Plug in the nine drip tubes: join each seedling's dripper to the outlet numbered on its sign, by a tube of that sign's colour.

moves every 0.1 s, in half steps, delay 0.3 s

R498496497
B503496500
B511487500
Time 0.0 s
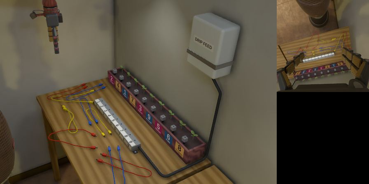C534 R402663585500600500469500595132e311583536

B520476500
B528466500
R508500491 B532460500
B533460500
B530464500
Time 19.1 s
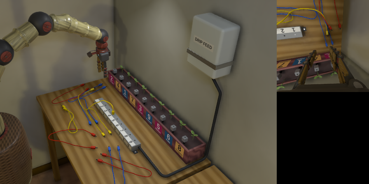C534 R450745670502598518450485585051e388632581

R493540511
R497516500
hold
hold
hold
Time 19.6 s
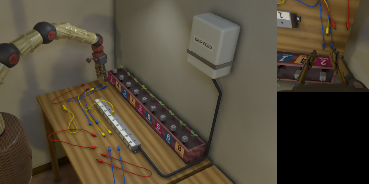C534 R448762682511599508437501577051e386650596

hold
R499496496
R499496493
hold
hold
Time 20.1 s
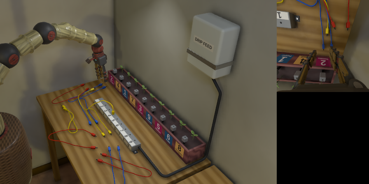C534 R448762682511599508437500577051e386650596

hold
R492512496502500499475
R488530494502498499500
R487554493
R489566496500496500500
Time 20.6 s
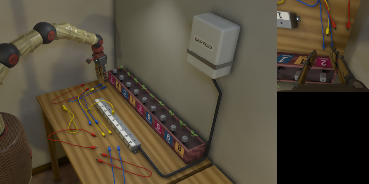C534 R448762681511599509437500577051e386650596

R493560498
R499538498
R499516498
R498506497
R498502497502500499500
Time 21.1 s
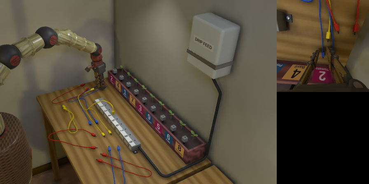C534 R446778681511599509435500576026e386657598

hold
hold
R499502496500500500475
hold
hold
hold
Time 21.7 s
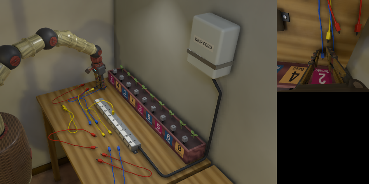C534 R446779681511599510435500576025e387659598

hold
hold
hold
hold
hold
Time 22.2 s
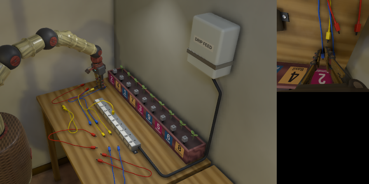C534 R446779681511599510435499576013e387659598

hold
hold
hold
R499492496
R499482496
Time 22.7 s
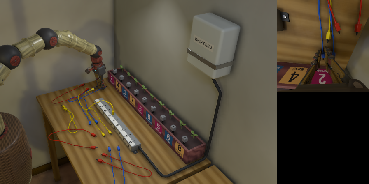C534 R446779681511599510435500576011e387659598

R499452496496496498500
R495422494492490496500
R493404491477474487500
R492402486461458480500
R489416483450450476500
R487432480447448475500
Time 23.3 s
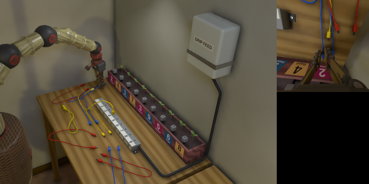C534 R446771681512599507432503574011e385653597

R486442473446446474500
R484444464448446472500
R481452454448446472500
R478462446449446474500
R477478439449446474500
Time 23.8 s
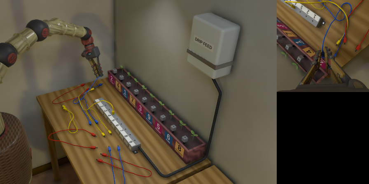C534 R443751676535591477413541528011e374650603

R479488435448446472500
R480500432446446474500
R478508433446446474500
R480516432448446472500
R483522430449446474500
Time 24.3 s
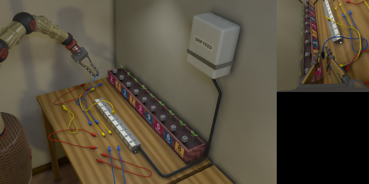C534 R438743662570564467428559462011e360640602

R486526430449446474500
R490530432449448474500
R498542433449448474500
R512554437453450476500
R539556456464460483500
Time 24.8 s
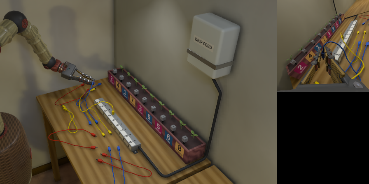C534 R433749645594531487475539411011e352639598

R564548478476474489500
R563528493488488494500
R544512501
R522502503
R508500501
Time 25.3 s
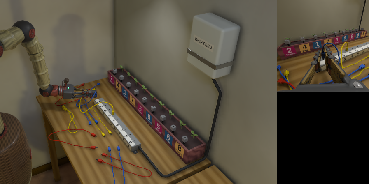C534 R440762632598514516516503401011e363651597

hold
R500498497
hold
hold
hold
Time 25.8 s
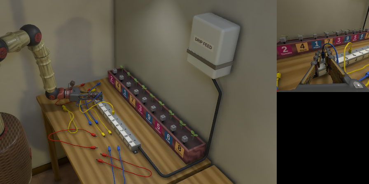C534 R447765633597513518518501402011e368654597

R500498500499498498500
R500500500
R500502500
R499504498
R499506498
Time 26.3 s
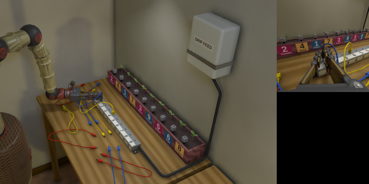C534 R447765633597513518518501402011e368655597

R499506498
R499506498
R498508497
R500508497
R500506497
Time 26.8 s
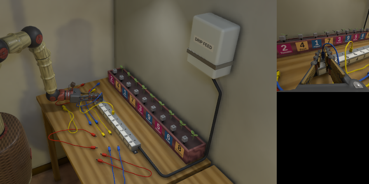C534 R447767633597513518519501402011e369657598

hold
hold
R499508498
R499514498
R499518498
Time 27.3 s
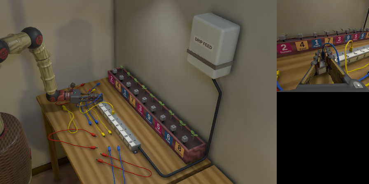C534 R447768633598512518518501402011e369658598

R499520498
R500522497
R500520497
R500518497
hold
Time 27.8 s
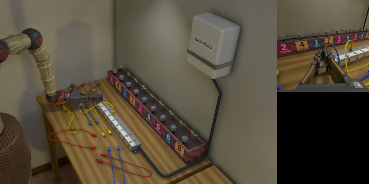C534 R447769633598511518518501402011e369661599

hold
R500510497
R500504497
R500498497
R499492498
